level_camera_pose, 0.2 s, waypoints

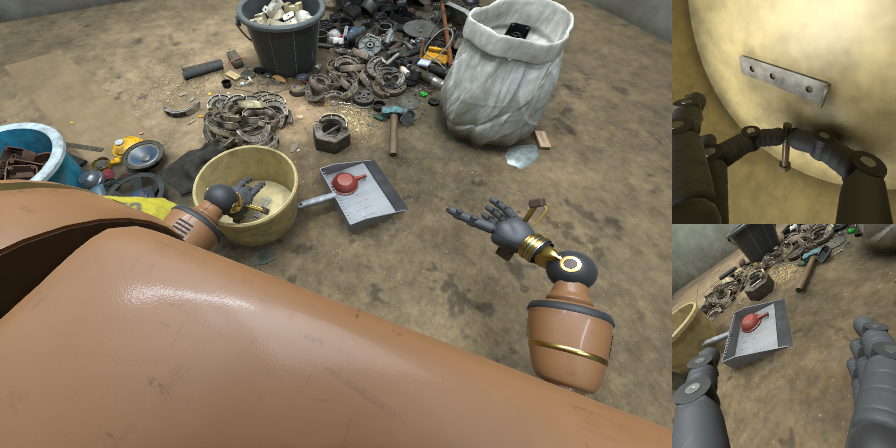R 345 586 395, -44 35 83, 87 38 30, 126, tips 0 -75 145, 23 74 147, 0 74 147, -23 74 147. L -287 746 525, -5 84 53, -36 48 -80, 2, tips 0 13 129, 23 -80 144, 0 -7 130, -23 -78 145. Camera 769, 0 86 52, 100 0 0
R586647349456535583587538530126t500500500i500500500m500500500r500500500 L428686381495584553464548420002t500500500i500500500m500500500r500500500

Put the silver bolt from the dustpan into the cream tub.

L428686381495584554465549420002t500501500m500499500
